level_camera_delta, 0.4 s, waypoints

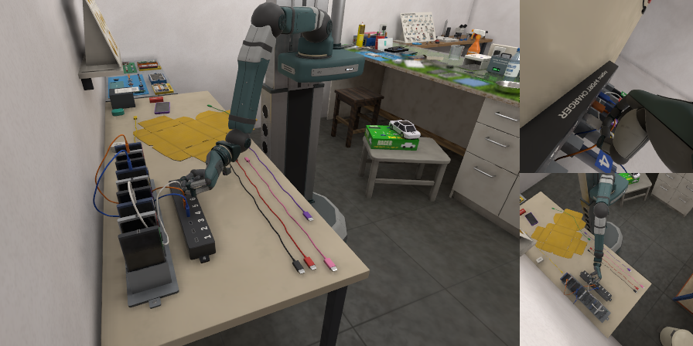R -216 477 713, -92 22 -32, 33 0 -94, 0, tips 17 39 107, 19 53 109, 7 45 62. Base. Camera 556, 0 51 86, 100 0 0

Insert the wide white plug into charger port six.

R500503500500500500500t505524482i506477480m500500500 B500500500
